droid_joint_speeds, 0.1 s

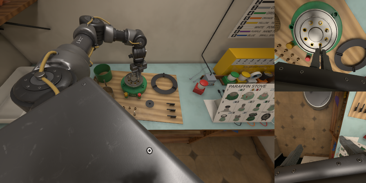R joints 133 43 -113 139 -72 26 -148, 375 -275 444, 0 0 -100, 48 88 0, 110. L joints 81 52 -101 86 -71 -5 15, 516 429 170, 0 0 -100, 94 -34 0, 6. Torso joints 896. Base. Head 43 56. Camera 102 49 780, 41 39 -83, 69 -73 0

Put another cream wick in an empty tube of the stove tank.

[0.00, 0.00, 0.00, 0.00, 0.00, 0.00, 0.00, 0.00, -0.05, -0.01, -0.01, -0.04, 0.05, -0.01, -0.04, 1.00, 0.000, 0.000, 0.000, 0.00, 0.00, 0.00]
